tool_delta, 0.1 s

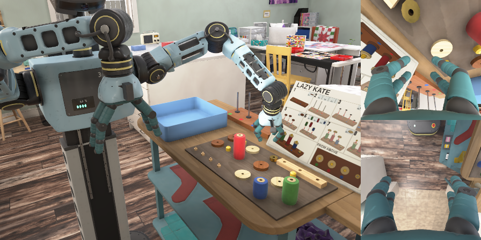R -128 254 557, 0 100 0, 85 0 53, 112, tips 19 -66 131, 19 66 131, -19 66 131, -19 -66 131. L 328 510 1056, 5 93 37, -99 0 14, 40, tips 18 28 131, 19 -28 131, -19 -29 131, -19 28 131. Base. Camera 1408, -2 37 93, 100 5 0

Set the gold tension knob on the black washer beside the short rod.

R500500500500500500500 L533494494493507479501t500500500i500499500r500500500 B500500500
